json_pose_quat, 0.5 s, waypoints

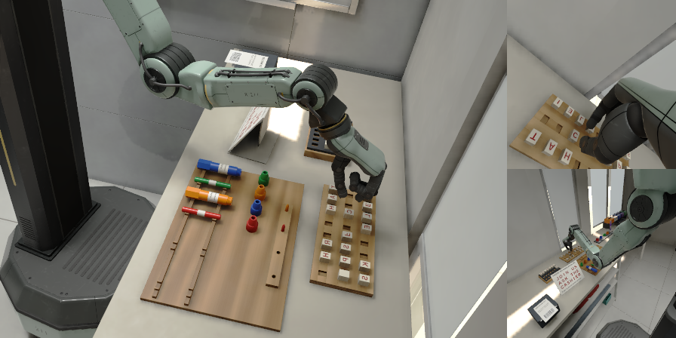R 766 -63 83, 3 -11 -99, 99 13 2, 5, tips 20 39 148, 21 74 149, 8 53 88, -13 48 78. Base. Camera 767 -869 805, -20 72 -67, 93 36 11
{"arm": {"position": [0.766, -0.063, 0.083], "rotation": [0.047, 0.660, 0.749, -0.030], "gripper": 0.005, "thumb": [0.020, 0.039, 0.148], "index": [0.021, 0.074, 0.149], "middle": [0.008, 0.053, 0.088], "ring": [-0.013, 0.048, 0.078]}, "base": [0.000, 0.000, 0.000]}

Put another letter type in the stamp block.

{"arm": {"position": [0.839, -0.216, 0.072], "rotation": [0.076, 0.656, 0.748, -0.068], "gripper": 0.009, "thumb": [0.020, 0.036, 0.149], "index": [0.021, 0.076, 0.151], "middle": [0.008, 0.052, 0.090], "ring": [-0.013, 0.048, 0.080]}}
